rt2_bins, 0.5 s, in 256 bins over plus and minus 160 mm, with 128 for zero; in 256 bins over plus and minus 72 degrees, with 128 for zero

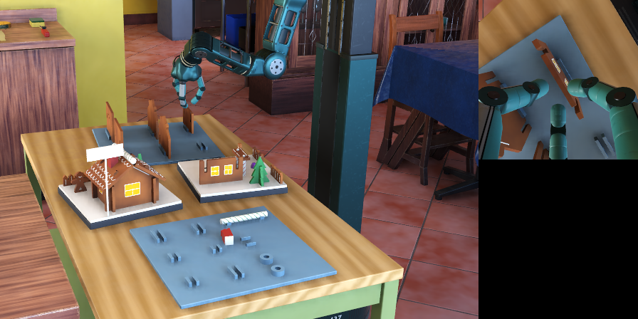R 428 -77 115, -10 -24 -96, -41 89 -18, 26, tips 0 -21 153, 18 11 153, -18 11 153. Base. Camera 1156 2061 783, -37 -86 -36, -92 39 2

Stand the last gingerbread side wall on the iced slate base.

0 129 125 117 128 128 128 210 128 128 128 128 128 128 128 128 128 128 128 128
